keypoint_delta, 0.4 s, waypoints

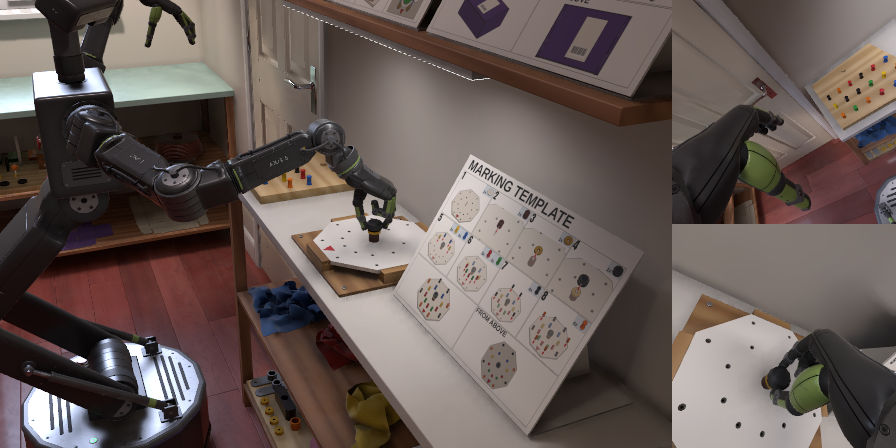R 82 612 1310, -1 100 -1, 100 1 7, 16, tips 13 25 125, 17 68 125, 6 45 70, -10 42 62, -22 41 56. L -446 342 1885, 0 100 0, -92 0 -38, 96, tips 15 12 123, 21 -106 124, 4 -106 125, -13 -107 122, -28 -104 102. Base. Camera 685, 0 42 91, 100 0 0

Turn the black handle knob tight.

R500500500493499500506499501t498496500i501505500m500500500r500500500l500500500 L500500501499500499499500499 B500500500
